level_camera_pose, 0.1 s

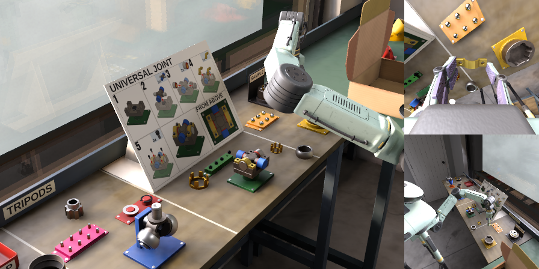R 261 754 1580, 0 100 1, 94 0 34, 61. Base. Camera 876, 0 49 87, 100 0 0
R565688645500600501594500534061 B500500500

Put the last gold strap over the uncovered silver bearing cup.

R563688640500600500587501550058
